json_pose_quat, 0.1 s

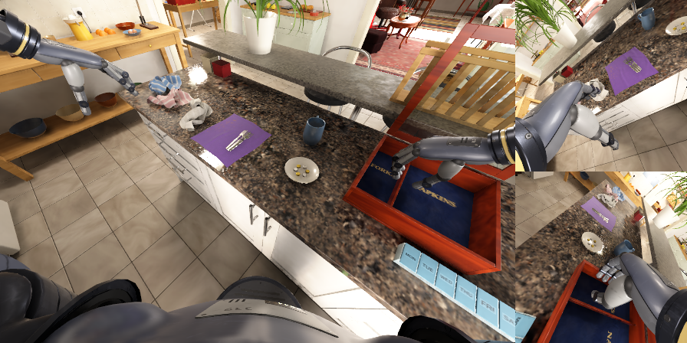R 399 -325 152, 0 1 -100, 63 78 1, 27, tips 15 26 124, 21 68 125, 4 68 126, -12 68 121, -28 70 109. L 500 420 254, 0 0 -100, -85 52 0, 96, tips 15 12 123, 21 -106 124, 4 -106 125, -13 -107 122, -28 -104 102. Base. Head 6 52. Camera 125 7 483, 62 6 -78, 10 -100 0
{"right": {"position": [0.399, -0.325, 0.152], "rotation": [0.000, 0.334, 0.942, 0.004], "gripper": 0.027, "thumb": [0.015, 0.026, 0.124], "index": [0.021, 0.068, 0.125], "middle": [0.004, 0.068, 0.126], "ring": [-0.012, 0.068, 0.121], "little": [-0.028, 0.070, 0.109]}, "left": {"position": [0.500, 0.420, 0.254], "rotation": [0.001, -0.490, 0.872, -0.001], "gripper": 0.096, "thumb": [0.015, 0.012, 0.123], "index": [0.021, -0.106, 0.124], "middle": [0.004, -0.106, 0.125], "ring": [-0.013, -0.107, 0.122], "little": [-0.028, -0.104, 0.102]}, "base": [0.000, 0.000, 0.000], "head": [0.100, 0.902]}

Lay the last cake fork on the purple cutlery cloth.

{"right": {"position": [0.372, -0.367, 0.151], "rotation": [0.001, 0.340, 0.940, 0.004]}, "head": [0.098, 0.902]}
